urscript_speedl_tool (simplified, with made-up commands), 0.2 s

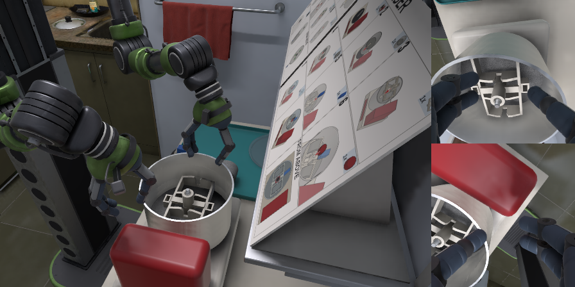R -172 474 401, 0 100 0, -91 0 -40, 35, tips 0 -27 145, 12 25 146, -12 25 146. L -23 505 576, -14 98 -14, 89 7 -44, 53, tips 0 36 145, 12 -34 147, -12 -34 147. Base. Camera 1556, 0 63 77, 100 0 0

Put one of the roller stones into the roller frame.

right: speedl(in_tool([0.000, 0.000, 0.000, 0.00, 0.00, 0.00]), a=5)
right: rq_move(184)
right: set_thumb([0.000, 0.000, 0.000])
right: set_index([0.000, 0.000, 0.000])
right: set_middle([0.000, 0.000, 0.000])
left: speedl(in_tool([0.189, 0.005, 0.039, 0.25, 0.26, -0.31]), a=5)
left: rq_move(128)
left: set_thumb([0.000, 0.014, 0.000])
left: set_index([0.000, -0.014, 0.000])
left: set_middle([0.000, -0.018, 0.001])
set_base([0.000, 0.000, 0.00])
